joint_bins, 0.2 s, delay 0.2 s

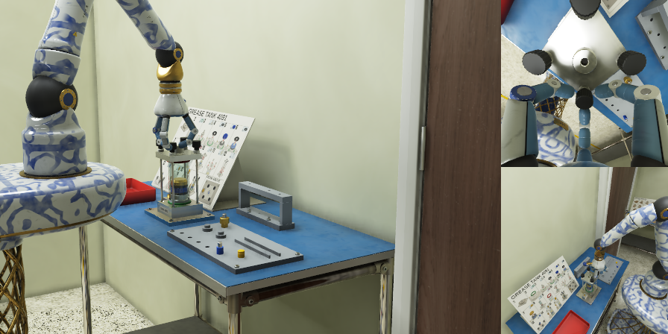R joints -26 15 -9 125 3 41 89, 402 112 192, 0 -1 -100, 28 -96 1, 34, tips 0 -25 132, 21 13 132, -22 13 132. Torso joints 582. Base. Camera -327 -1491 472, 51 84 -19, 85 -52 0

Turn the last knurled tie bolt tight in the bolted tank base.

142 127 143 129 121 128 48 61 128 128 128 128 128 128 128 128 128 128 128 128 128
